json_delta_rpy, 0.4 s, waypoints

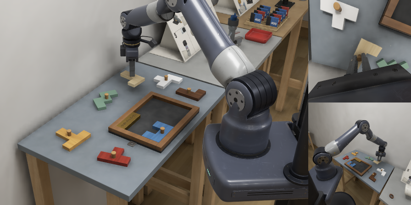R 381 -503 63, 0 0 -100, 1 100 0, 14. Base. Camera 409 981 887, -7 -83 -55, -100 7 1

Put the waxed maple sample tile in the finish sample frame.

{"arm": {"position": {"x": -35.6, "y": 65.6, "z": 31.2}, "rotation": {"roll": -0.2, "pitch": -0.1, "yaw": -20.3}, "grip": 0.00}, "base": {"forward": 0.0, "left": -0.2, "turn_left": 0.0}}
